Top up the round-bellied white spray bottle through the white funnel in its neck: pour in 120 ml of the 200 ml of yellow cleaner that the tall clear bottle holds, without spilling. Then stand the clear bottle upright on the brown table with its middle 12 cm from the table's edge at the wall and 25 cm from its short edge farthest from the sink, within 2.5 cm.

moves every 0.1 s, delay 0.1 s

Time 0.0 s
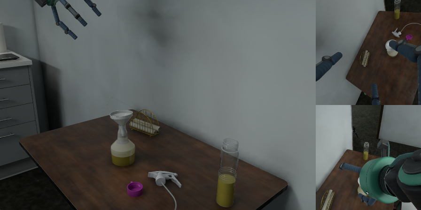C519 R436519521568574502517487402128e362399412

hold
R501501498501501500500
R503504495501502500500
R507509490504504502500
R512514484507506504500
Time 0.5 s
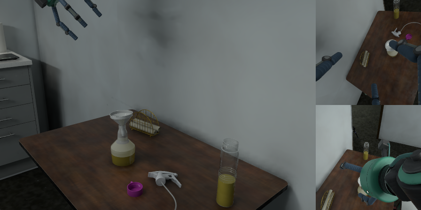C519 R437520519568574501515488402128e362399412

R516518478510507507500
R518521475513506511500
R519523474515505514500
R519523473517505515500
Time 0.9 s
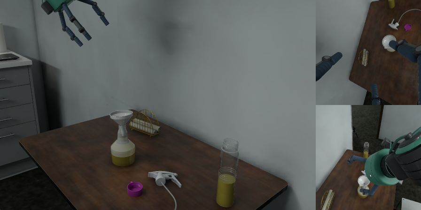C519 R444528511558581508506505400128e365398406

R519523473517505515500
R519523472517506515500
R521522472516506513500
R521522474515507511500
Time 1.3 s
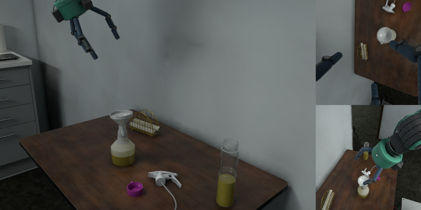C519 R452538500541588524495529404128e368396396

R521522473514508509500
R525524469512511506500
R528527465511514503500
R529528463510517501500e517505502
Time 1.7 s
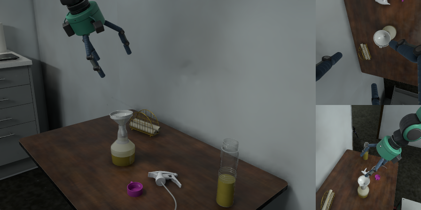C519 R462548488535587536479545413128e373396393

R530528462509518499500e519505505
R531528463509518498500e522507506
R531529462509517498500e523511505
R532529460510517497500e526514505
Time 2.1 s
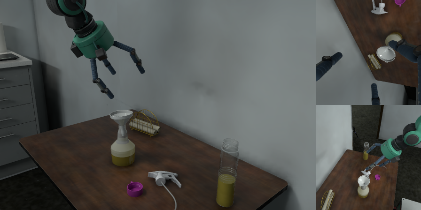C519 R474559474544581538459556428128e381398395

R532529460510517497500e529515504
R532528463511518496500
R531528464511518496500
R531528465511517495500
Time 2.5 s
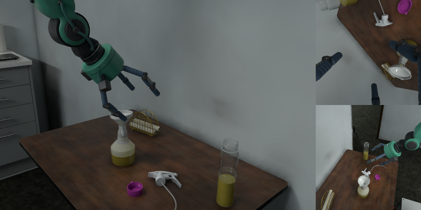C519 R488571458556574538446567449128e392404397

R531529466512516494500
R531529468513516494500
R530530468513516494500
R530530469514516493500
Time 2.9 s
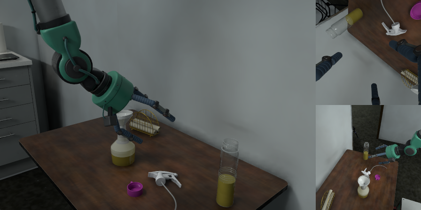C519 R501583444569563536442577475128e409414399

R530531470515515492500
R530531472516515492500
R529531474517514492500
R527530479517513493500
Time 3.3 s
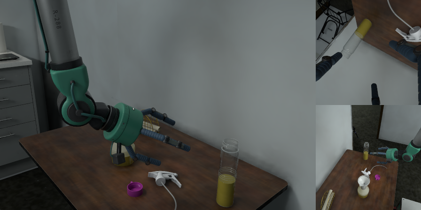C519 R514595432581549532447585504128e428431399

R524528484517511494500
R520524490516509495500
R515520496514506497500
R509513500510504498500
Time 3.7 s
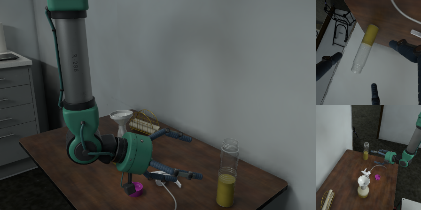C519 R524605425589536529456584531128e443450399

R505508502507502499500
R502505502
hold
hold
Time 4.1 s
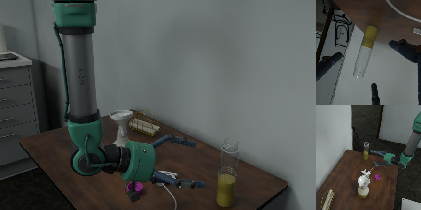C519 R526608425590532529458582539128e447457400

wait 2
R503501501
R507503502
R514506504500501500500
R520508506
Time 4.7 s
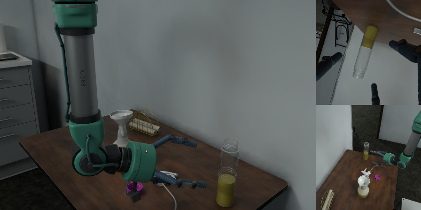C519 R527609426590532529458582539128e448458400

R526510509
R530510510
R531508510
R530505509
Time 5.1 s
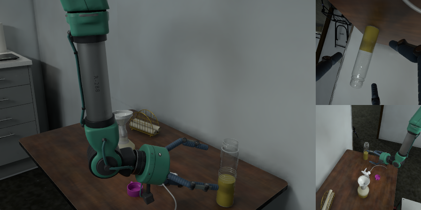C519 R537613429590532528458582539128e452463402

R526503507
R522503506
R518500505
R514500504500500501484
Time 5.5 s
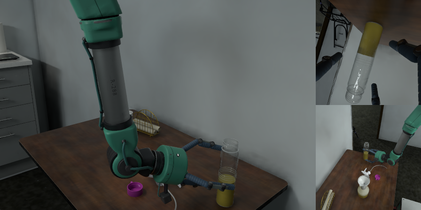C519 R548615432590532529458582539128e455466403

R509500503
R506500502
hold
hold
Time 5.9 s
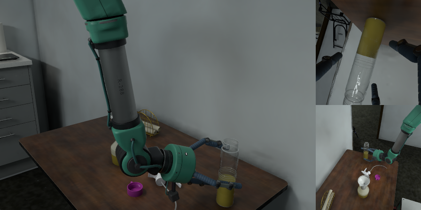C519 R552615434590533529458582539128e456467403

hold
R500499500500500500460
R500499500500500500460
R500499500500500500464
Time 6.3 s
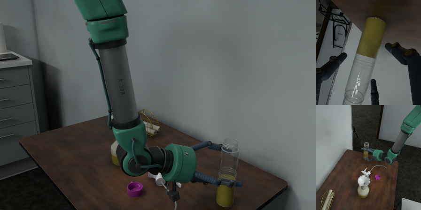C519 R553615434590533529458582539101e456467403

hold
hold
hold
R500500500500500499491
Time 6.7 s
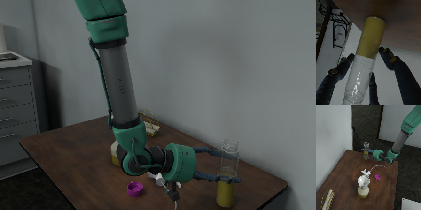C519 R553615434590533529458582539072e456467403

hold
hold
hold
R500497500500500500504
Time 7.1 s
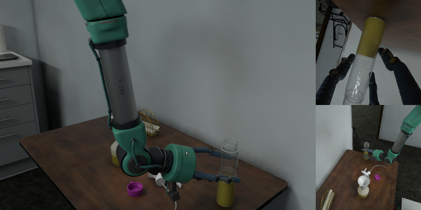C519 R553615434590532529458582539070e456467403

R499492500
R497483501500499500500
R494476503499498500500
R487471506497497499500
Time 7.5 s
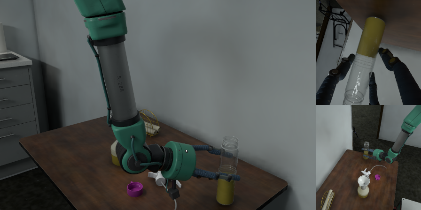C519 R552612434590533529458582539070e454464403

R480469510494496498500
R474472513489495496500
R472478515485495494500
R471485515483495493500
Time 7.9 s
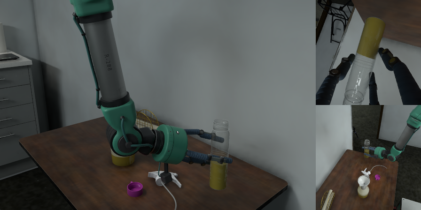C519 R544600438589533531458586530070e446453403

R471489515483495493500
R472492514483495493500
R472493513483495492500
R472495514484495492500
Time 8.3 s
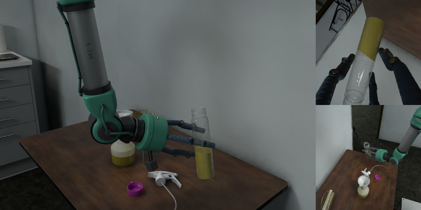C519 R533596443590531529466594505070e439448409

R471496514484495492500
R470497514484495491500
R469497515484495491500
R468498516484496491500
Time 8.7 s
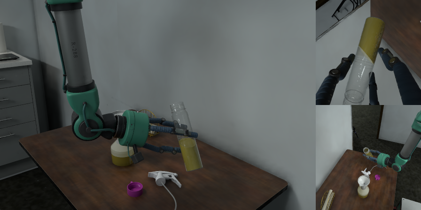C519 R520594449592527529478596481070e433448416

R466499517484496491500
R463500517485496491500
R463500518486496491500
R464500518489497492500
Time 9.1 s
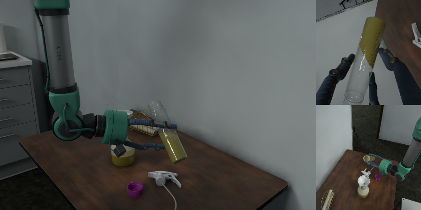C519 R506593455593522529492591459070e427450426

R466500517491497494500
R472500514494498496500
R478500511
R486500507499499499500
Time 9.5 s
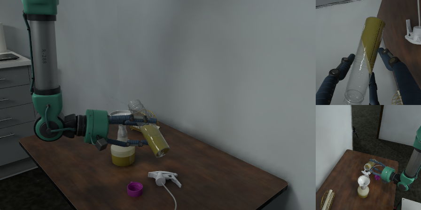C519 R492594462594517529501585447070e419453436

R491499505
hold
hold
hold
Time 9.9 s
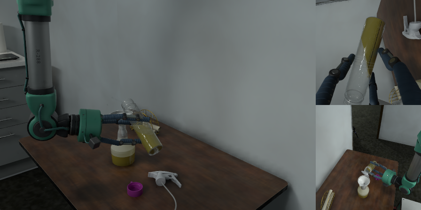C519 R488594464594517530502584446070e416454439

hold
hold
hold
hold
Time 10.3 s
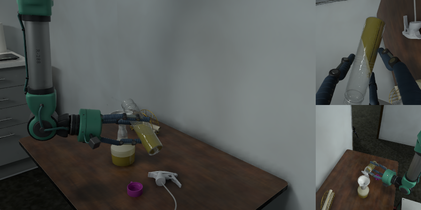C519 R488594464594517530502584446070e416454439

hold
hold
hold
hold
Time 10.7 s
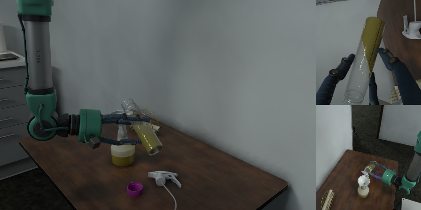C519 R488594464594517530502584446070e416454439

hold
hold
hold
hold
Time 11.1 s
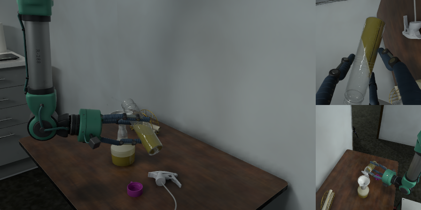C519 R488594464594517530502584446070e416454439

hold
hold
hold
hold
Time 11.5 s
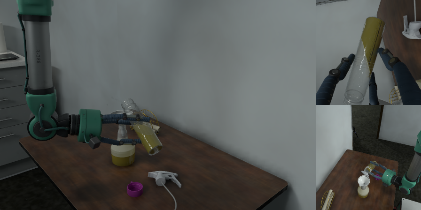C519 R488594464594517530502584446070e416454439

hold
hold
hold
hold
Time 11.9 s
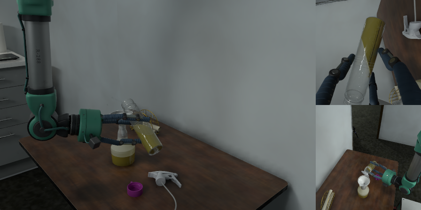C519 R488594464594517530502584446070e416454439

hold
hold
hold
R500498500498501498500
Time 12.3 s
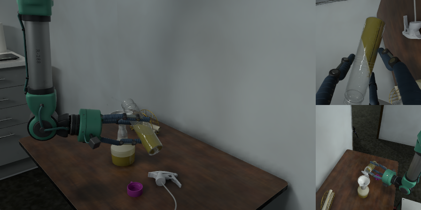C519 R488594464594517530502584446070e416454439

R500497500497501497500
R499495501495500496500
R498493502493500495500
R496493505491500494500
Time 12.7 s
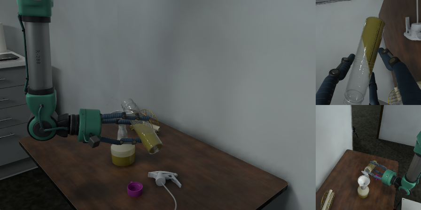C519 R488593464595515529505582443070e416454440

R495493508491500494500
R495493509491500494500
R495493508490500494500
R496493505490500493500
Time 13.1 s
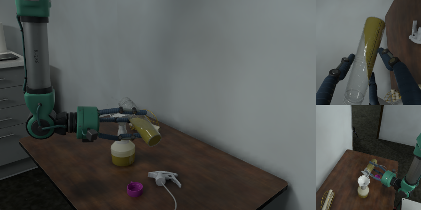C519 R486590467596510527511574433070e413455443

R498493502491500494500
R499494500492500495500
R500495500493500495500
R500495500495500496500
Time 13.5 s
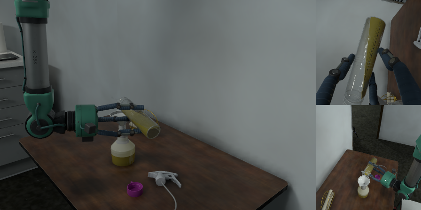C519 R485588468596506526517563424070e412455446

R500496500496500497500
R500496500497500498500
R500498500497500498500
R500498500498500498500
